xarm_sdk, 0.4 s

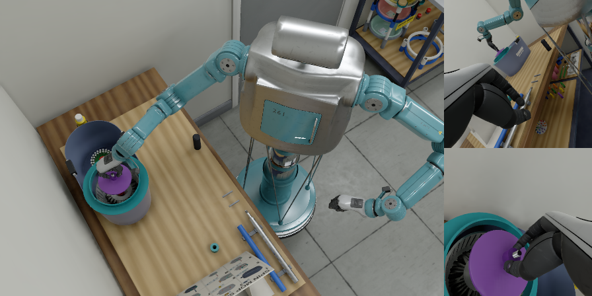R 455 -562 273, 0 0 -100, 47 -88 0, 10, tips 15 29 124, 15 64 125, 7 44 63. L 300 241 208, 1 -34 -94, -7 94 -34, 2, tips 15 -34 124, 16 -59 125, 6 -44 74. Base. Camera 956 50 1775, -43 -16 -89, -31 95 -2
right.set_servo_cartesian([454.9, -561.6, 273.1, 179.9, -0.2, 28.0])
right.set_gripper_position(91)
right.move_thumb(14.9, 28.8, 124.0)
right.move_index(15.1, 64.0, 125.0)
right.move_middle(6.8, 44.1, 63.3)
left.set_servo_cartesian([299.8, 241.3, 208.0, -160.4, -0.6, -175.9])
left.set_gripper_position(18)
left.move_thumb(15.0, -34.3, 124.3)
left.move_index(15.7, -58.9, 125.3)
left.move_middle(6.2, -43.7, 74.1)
base.move(0.0, 0.0, 0.0)

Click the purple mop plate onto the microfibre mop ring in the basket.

right.set_servo_cartesian([454.4, -562.0, 226.3, 179.9, -0.2, 28.0])
right.set_gripper_position(0)
right.move_thumb(16.2, 43.3, 120.0)
right.move_index(17.1, 50.7, 120.4)
right.move_middle(6.7, 44.2, 63.2)
left.set_gripper_position(21)
left.move_thumb(15.3, -34.7, 124.2)
left.move_index(15.5, -59.3, 125.4)
left.move_middle(6.2, -43.6, 73.7)
